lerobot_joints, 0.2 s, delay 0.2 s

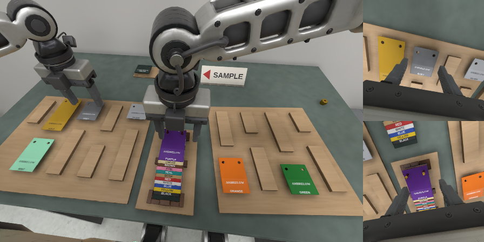R joints 108 8 -102 110 -76 76 -82, 312 37 74, 0 0 -100, 1 -100 0, 66. L joints 78 67 -75 108 87 -95 40, 413 321 52, 0 0 -100, 1 -100 0, 66. Torso joints 359. Base. Head 6 52. Camera 115 9 375, 62 7 -78, 11 -99 0
{"right_j1.pos": 107.7, "right_j2.pos": 7.8, "right_j3.pos": -101.7, "right_j4.pos": 110.0, "right_j5.pos": -76.4, "right_j6.pos": 75.7, "right_j7.pos": -81.7, "right_grip.pos": 60, "left_j1.pos": 77.7, "left_j2.pos": 67.3, "left_j3.pos": -75.3, "left_j4.pos": 108.0, "left_j5.pos": 86.6, "left_j6.pos": -94.7, "left_j7.pos": 40.4, "left_grip.pos": 60, "t1.pos": 358.6, "forward.pos": 0.0, "left.pos": 0.0, "turn_left.pos": 0.0, "pan.pos": 6.2, "tilt.pos": 51.6}

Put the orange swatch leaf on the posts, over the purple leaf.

{"right_j1.pos": 110.7, "right_j2.pos": 22.5, "right_j3.pos": -103.4, "right_j4.pos": 127.2, "right_j5.pos": -77.6, "right_j6.pos": 74.5, "right_j7.pos": -82.2, "right_grip.pos": 60, "left_j1.pos": 77.7, "left_j2.pos": 67.3, "left_j3.pos": -75.2, "left_j4.pos": 107.9, "left_j5.pos": 86.7, "left_j6.pos": -94.8, "left_j7.pos": 40.4, "left_grip.pos": 60, "t1.pos": 358.0, "forward.pos": 0.0, "left.pos": 0.0, "turn_left.pos": 0.0, "pan.pos": 6.2, "tilt.pos": 51.6}
